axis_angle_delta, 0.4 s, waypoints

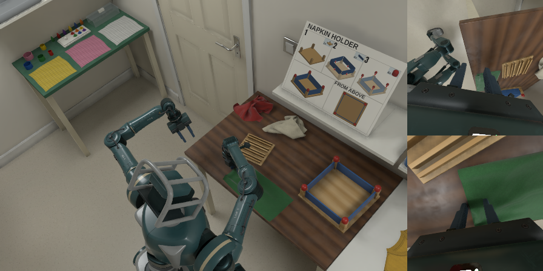R 474 140 775, 0 -5 -100, -1 -100 5, 36. L 400 386 902, 6 -42 -91, 93 -30 20, 40. Base. Camera -169 -654 2369, 33 53 -78, 73 -67 -14

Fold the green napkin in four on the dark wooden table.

right position: 0.0 0.0 -0.6
base: 0.0 0.0 0.0
